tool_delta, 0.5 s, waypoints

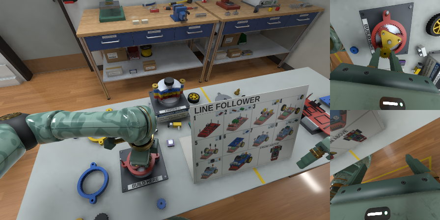R 496 452 153, 0 99 -11, 100 0 1, 110. L -64 474 184, 0 100 0, 8 0 100, 27. Base. Head 0 50. Camera 567, 0 77 64, 100 0 0

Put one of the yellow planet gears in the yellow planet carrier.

R500500500 L500502507500500500473 B500500500 E499501
